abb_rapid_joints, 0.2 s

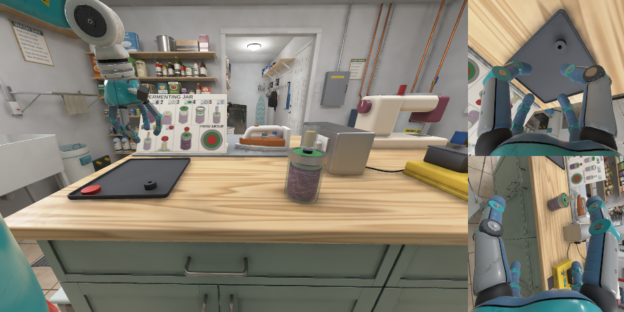R joints 31 60 10 119 -63 86 -129, 373 -255 312, 15 83 -54, 98 -5 19, 126, tips 0 -73 123, 72 0 123, 0 72 123, -72 0 123. L joints 63 124 -72 135 -90 64 -101, 297 502 169, 22 16 -96, -65 -71 -27, 56, tips 0 34 123, 35 0 123, 0 -35 123, -35 0 123. Torso joints 508. Base. Head 40 19. Camera 147 60 244, 72 61 -33, 65 -76 0
T_ROB_R: MoveAbsJ [30.7,60.3,9.9,118.7,-63.4,86.4,-128.6], vmax, fine, tool0;
T_ROB_R: g_MoveTo 126.1;
T_ROB_R: Set_thumb [0.0,-72.6,123.2];
T_ROB_R: Set_index [72.4,0.0,123.3];
T_ROB_R: Set_middle [0.0,72.4,123.3];
T_ROB_R: Set_ring [-72.4,0.0,123.3];
T_ROB_L: MoveAbsJ [63.1,123.6,-71.7,134.9,-90.2,64.2,-101.3], vmax, fine, tool0;
T_ROB_L: g_MoveTo 55.7;
T_ROB_L: Set_thumb [0.0,34.3,123.1];
T_ROB_L: Set_index [34.6,0.0,123.2];
T_ROB_L: Set_middle [0.0,-34.8,123.3];
T_ROB_L: Set_ring [-34.8,0.0,122.8];
Set_torso [507.8];
Set_base [0.0,0.0,0.0];
Set_head [40.4,19.3];

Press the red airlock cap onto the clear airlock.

T_ROB_R: MoveAbsJ [30.5,60.2,9.9,118.7,-63.5,86.3,-128.7], vmax, fine, tool0;
T_ROB_L: MoveAbsJ [61.9,129.9,-78.3,131.7,-84.7,60.1,-111.0], vmax, fine, tool0;
T_ROB_L: g_MoveTo 55.8;
T_ROB_L: Set_thumb [0.0,34.4,123.1];
T_ROB_L: Set_index [34.7,0.0,123.2];
T_ROB_L: Set_middle [0.0,-35.3,123.1];
T_ROB_L: Set_ring [-34.9,0.0,122.7];
Set_base [0.0,0.1,0.0];
Set_head [40.3,19.3];
